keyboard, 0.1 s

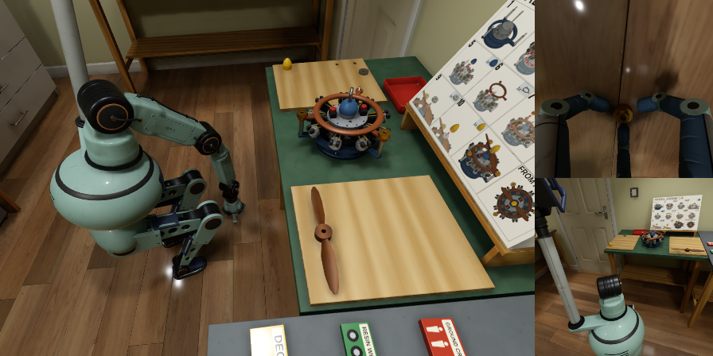R -229 1343 940, -1 100 -1, 94 1 -33, 42, tips 0 -29 132, 25 13 132, -26 14 132. Base. Camera 1342, -3 74 67, 100 4 0

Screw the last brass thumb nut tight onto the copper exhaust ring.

> x22
